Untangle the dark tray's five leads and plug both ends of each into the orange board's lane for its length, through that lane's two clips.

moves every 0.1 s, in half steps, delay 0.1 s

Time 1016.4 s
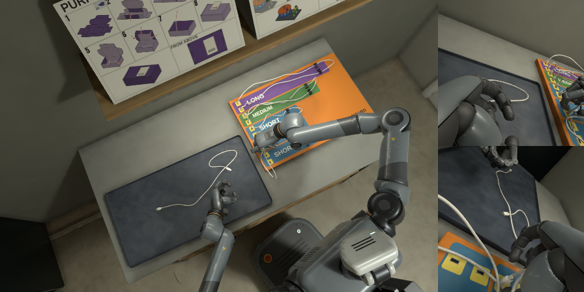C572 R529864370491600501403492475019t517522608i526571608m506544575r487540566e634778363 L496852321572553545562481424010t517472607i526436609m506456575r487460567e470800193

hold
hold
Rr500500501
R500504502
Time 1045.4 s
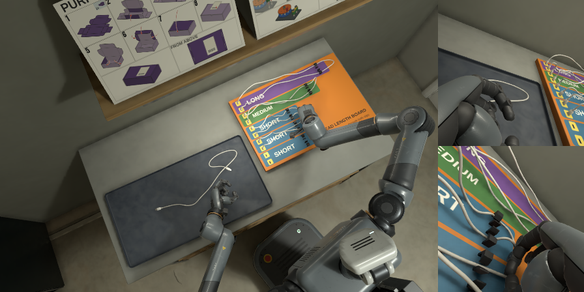C572 R577866402523597504480500598000t518538608i524550609m506545563r486543556e643766359 L496852321572553545562481424010t517472607i526436609m506456575r487460567e470801193

hold
hold
R500502498
hold
hold
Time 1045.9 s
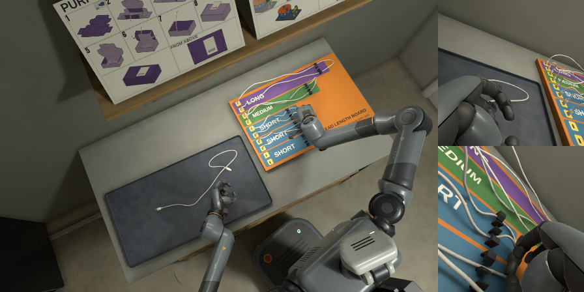C572 R577867402524597505479500598000t518538608i524550609m506545563r486543556e643766360 L496852321572553545562481424010t517472607i526436609m506456575r487460567e470801193

hold
R495500505
R492500508
R491500510
R494500509
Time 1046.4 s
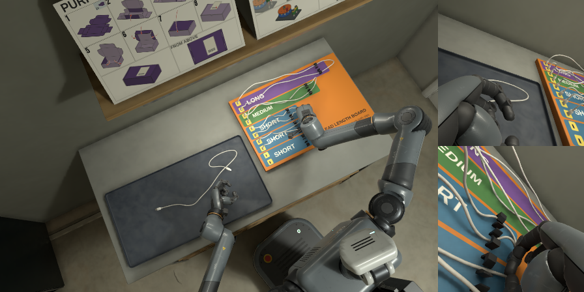C572 R576867403524597505479500598000t518538608i524550609m506545563r486543556e642766360 L496852321572553545562481424010t517472607i526436609m506456575r487460567e470801193

R497500505t501505497i500496497m500499503r500499502
R500498502t500499499i501504499m500498507r500499505
Rt500494499i501509499m500499507r500498509
Ri501510500m500499508r500499508
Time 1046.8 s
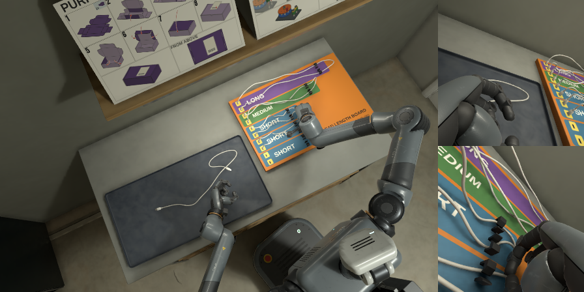C572 R575867404524597505479500598000t518538608i524551609m506544566r487542558e641766360 L496852321572553545562481424010t517472607i526436609m506456575r487460567e470801193

Ri501510501m500500506
Ri501507501r500500503
Rm500501502
hold
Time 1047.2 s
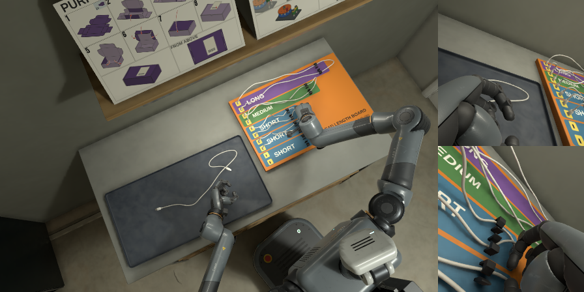C572 R575866404524597505479500598003t518533607i525561609m506543574r487541566e641766360 L496852321572553545562481424010t517472607i526436609m506456575r487460567e470801193

hold
Ri500499500
hold
R500502500i500498500
hold
Ri500499500
Ri500499500
hold
R500494500t500498500i500502500
R500480500i500502501
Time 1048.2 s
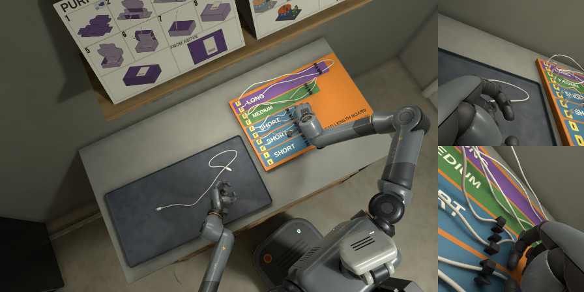C572 R575867404524597505479500598004t518532607i525561609m506544575r487541567e641766360 L496852321572553545562481424010t517472607i526436609m506456575r487460567e470801193

R500462502i500502501e512478493
R500448500i500501500e515472489
R500446498
R500452498
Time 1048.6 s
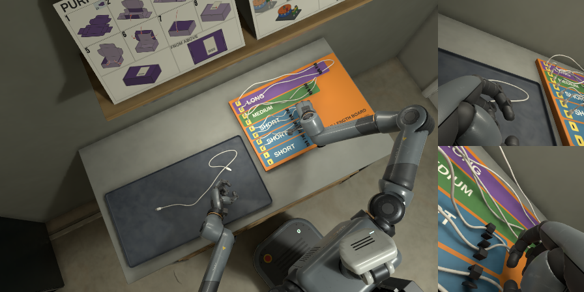C572 R575861405524597505479500598006t517530607i525563609m506544575r487541567e643762359 L496852321572553545562481424010t517472607i526436609m506456575r487460567e470801193

R500466500
R500484502
R500496502
hold
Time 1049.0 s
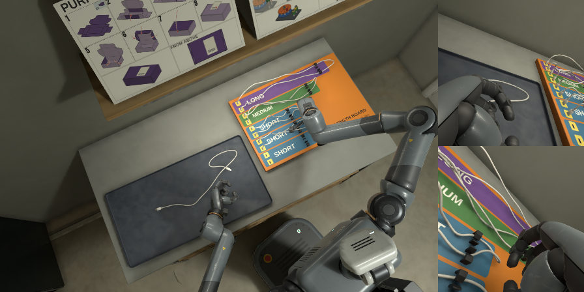C572 R575852404524597505479500598007t517530607i525563609m506544575r487541567e646760357 L496852321572553545562481424010t517472607i526436609m506456575r487460567e470801193

hold
R508498492498500510500
R518496484494500523500
R526494475492498533500i500499500
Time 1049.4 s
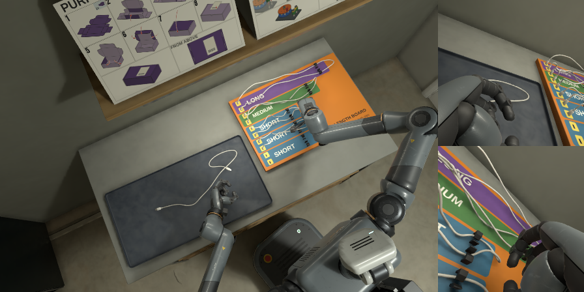C572 R576852404522598504479500598007t517530607i525563609m506544575r487541567e648760356 L495852321572553545562481424010t517472607i526436609m506456575r487460567e470801193

R530496470491498537500
R525500471492498535500
R518510476493498529500
R506522483496500518500
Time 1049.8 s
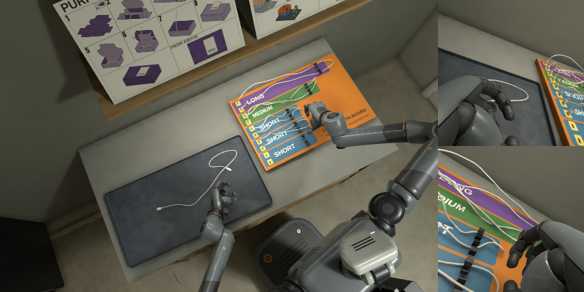C572 R581851397493600499478500597007t517530607i525562609m506544575r487541567e663759346 L496852321572553545562481424010t517472607i526436609m506456575r487460567e470801193

R498528489
R497520495
hold
R500500500
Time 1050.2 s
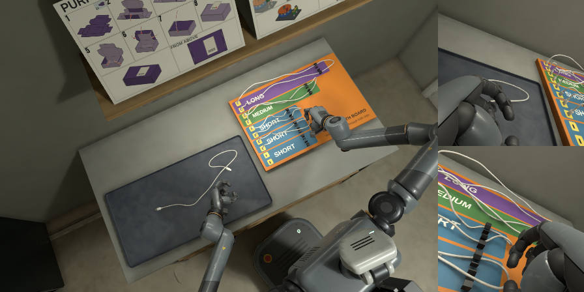C572 R581856395488599498478500598007t517530607i525562609m506544575r487541567e664760345 L496852321572553545562481424010t517472607i526436609m506456575r487460567e470801193

hold
hold
hold
R496514499
R493530496
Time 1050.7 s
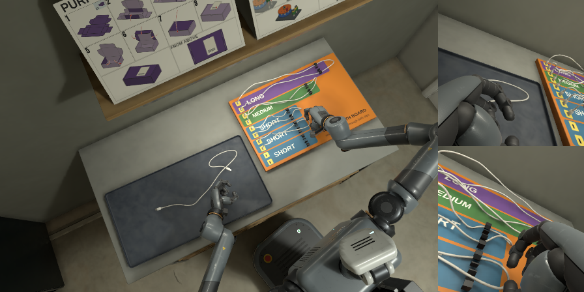C572 R581856395489599497478500598007t517530607i525562609m506544575r487541567e664760345 L496852321572553545562481424010t517472607i526436609m506456575r487460567e470801193

R493534496
R495528497
R497524497
R498520500
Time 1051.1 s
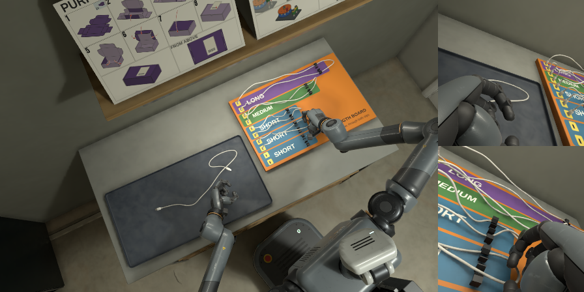C572 R579862394489599497478500598007t517530607i525562609m506544575r487541567e661763348 L496852321572553545562481424010t517472607i526436609m506456575r487460567e470801193

R498512500
R500504500
hold
hold
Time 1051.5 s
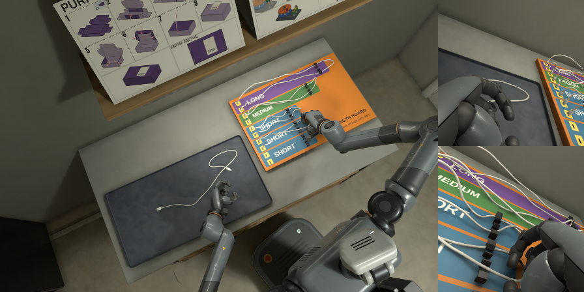C572 R579865394489599497478500598007t517530607i525562609m506544575r487541567e660764350 L496852321572553545562481424010t517472607i526436609m506456575r487460567e470801193

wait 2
Rt500504500i500495500
hold
Ri500495500
Rt500503500i500495500
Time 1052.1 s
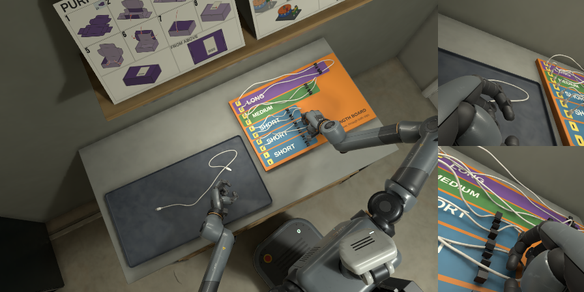C572 R579865394489599497478500598001t518533607i525558609m506544575r487541567e660764350 L496852321572553545562481424010t517472607i526436609m506456575r487460567e470801193

Ri500495500
Rt500503500i500495500
Rt500503500i500495499
Rt500504500i500495499
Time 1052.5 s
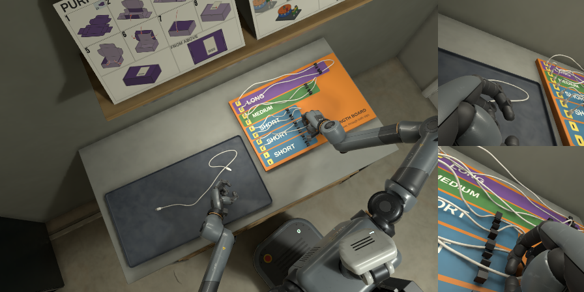C572 R579865394489599498478500598000t518536607i524552609m506544575r487541567e660764350 L496852321572553545562481424010t517472607i526436609m506456575r487460567e470801193

Rt500504500i500495499
Rt500505500
Rt500503498i500497498m500500499r500500499
Rt500506497i499494496m500500497r500500497
Rt501509495i500492494
R503498503501498496500m500500497r500500497
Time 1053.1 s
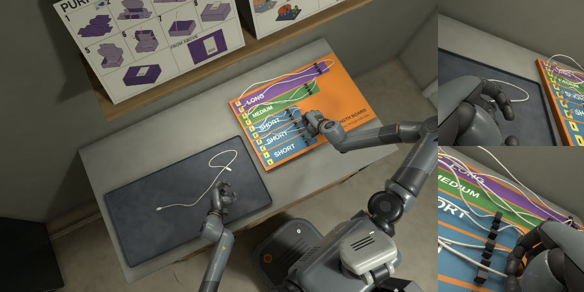C572 R579865394489599498478500598000t518537608i524551610m506544573r487541565e660764350 L496852321572553545562481424010t517472607i526436609m506456575r487460567e470801193

R510496509502498490500m500500497r500500497
R515496514503498486500m500500497r500500497e491490504
R517496514504496484500m500500497r500500497
R515494514504496484500m500500497r500500497
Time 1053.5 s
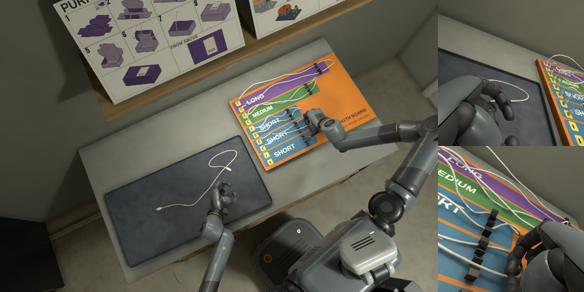C572 R582864397496600499476500597000t518537608i524551610m506544570r487541562e659763350 L496852321572553545562481424010t517472607i526436609m506456575r487460567e470801193

R516496510504498484500m500500497
R512496509503498488500m500500497r500501497
R505498503m500500497
Rm500500497
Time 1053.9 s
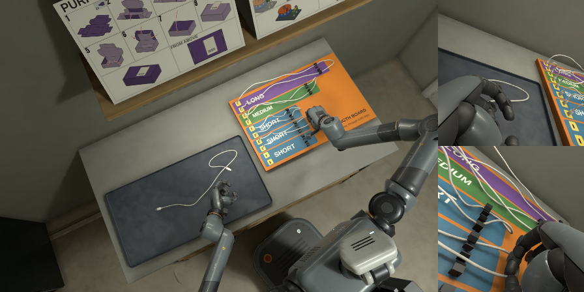C572 R585863399506600501474501597000t518537608i524551610m506544566r487541558e658762350 L496852321572553545562481424010t517472607i526436609m506456575r487460567e470801193

Rm500501498r500501499
hold
R498502500503500497500r500501499
R496506499504496491500
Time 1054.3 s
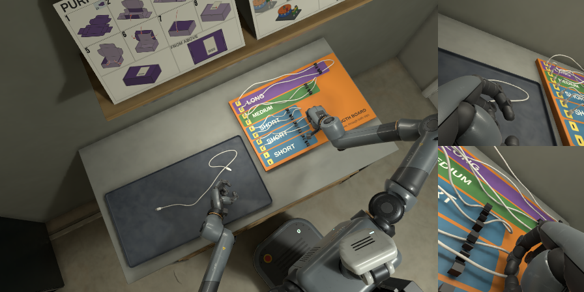C572 R585863399506600501474500597000t518537608i524551610m506545564r486542557e658762350 L496852321572553545562481424010t517472607i526436609m506456575r487460567e470801193

R492510498506494485500
R492512498507494481500
R492512498505492481500
R492510498504494484500
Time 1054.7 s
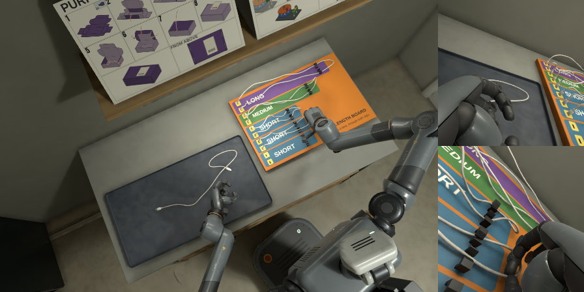C572 R584865399516599505471500596000t518537608i524551610m506545564r486543556e654763354 L496852321572553545562481424010t517472607i526436609m506456575r487460567e470801193

R497506497504496491500
hold
hold
R500500500
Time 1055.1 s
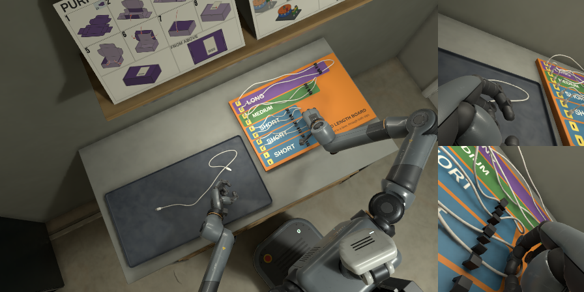C572 R583867398523597508468500595000t518537608i524551610m506545564r486543556e651764356 L496852321572553545562481424010t517472607i526436609m506456575r487460567e470801193

hold
R500500502
hold
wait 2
R499500496500492500500
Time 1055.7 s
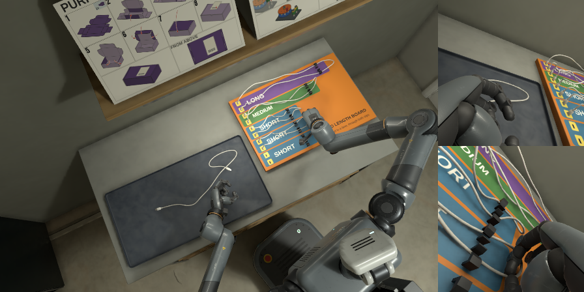C572 R583867398523597508468500595000t518537608i524551610m506545564r486543556e651764356 L496852321572553545562481424010t517472607i526436609m506456575r487460567e470801193

R497500493500484500500
R500500492498478500500
R500500490498476500500
R500500492500478500500e521506489
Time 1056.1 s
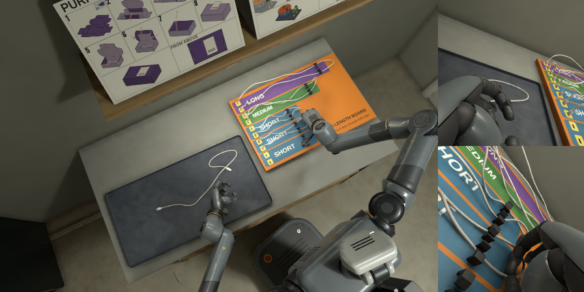C572 R583867397523597510458500591000t518537608i524551610m506545564r486543556e653764355 L496852321572553545562481424010t517472607i526436609m506456575r487460567e470801193

R499500494500484500500
hold
hold
hold
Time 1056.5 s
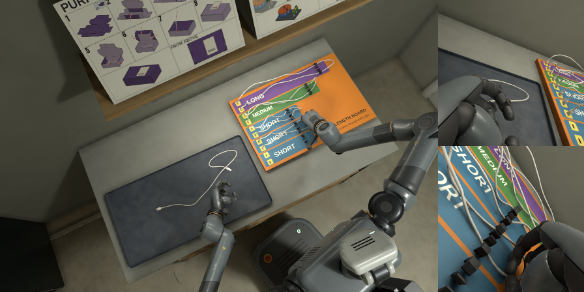C572 R583867396522597513447501585000t518537608i524551610m506545564r486543556e656764353 L496852321572553545562481424010t517472607i526436609m506456575r487460567e470800193

R508500500500504502500
R516500500499508504500
R520500501499512504500
R520500501500512502500
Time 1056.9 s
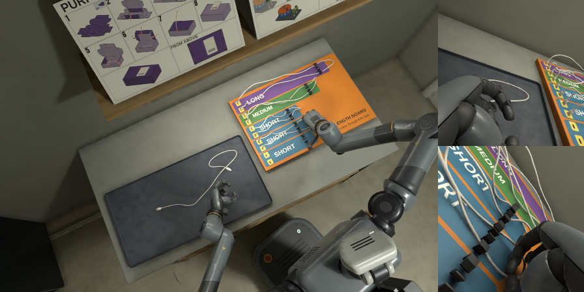C572 R585867396521597512450500587000t518537608i524551610m506545564r486543556e657764352 L496852321572553545562481424010t517472607i526436609m506456575r487460567e470801193

R518500500498510501500
R516500500498508501500
R510500500500506502500
hold
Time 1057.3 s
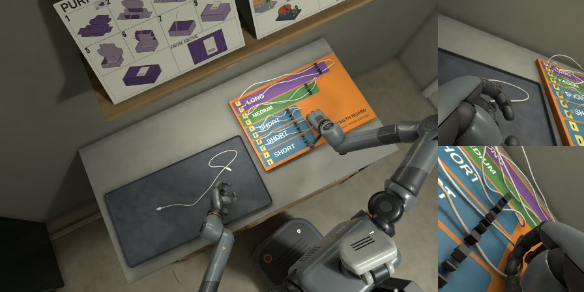C572 R589867396520598509457500590000t518537608i524551610m506545564r486543556e659764350 L496852321572553545562481424010t517472607i526436609m506456575r487460567e470801193

hold
R495500505
R489500510
R492498508t500505497i500496496m500499502r500499502
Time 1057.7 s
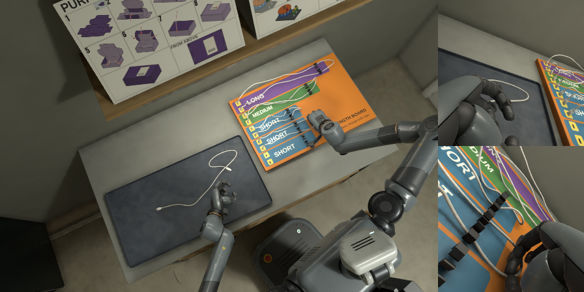C572 R589867397519598509458500591000t518537608i524551610m506545564r486543556e659764351 L496852321572553545562481424010t517472607i526436609m506456575r487460567e470801193

Rt500503498i500500498m500500506r500499505
Rt500495499i501509499m500499510r500497508
Rt499491500i501513500r500498507
Rt499489500i501513500m500500505r500499505
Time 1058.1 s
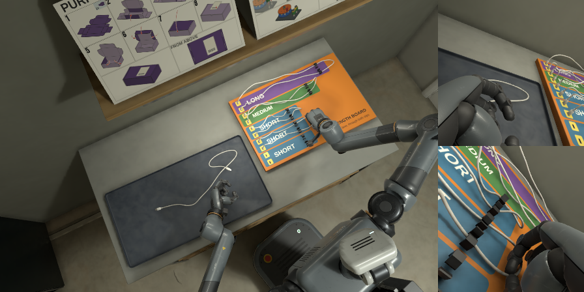C572 R588867398519598509458500591000t518537607i525553609m506544569r487541561e658764351 L496852321572553545562481424010t517472607i526436609m506456575r487460567e470801193

Rt500494500i501509500m500500502r500500503
Rt500499500i500505500
Rm500500501
hold
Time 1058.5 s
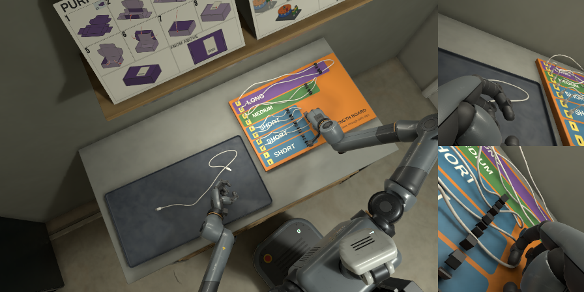C572 R588867398519598509458500591011t517528607i526567609m506544574r487540566e658764351 L496852321572553545562481424010t517472607i526436609m506456575r487460567e470801193

Ri500499500
hold
Ri500498500
R500496500i500498500
R500484500i500498500
R500468500i500498500
R500452500
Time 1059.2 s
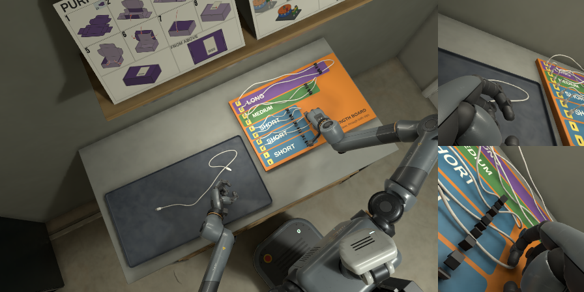C572 R588866398519598509458500591009t517529607i526565609m506544575r487540567e659763351 L496852321572553545562481424010t517472607i526436609m506456575r487460567e470801193

R500442500
R500442498
R500452498
R500474500
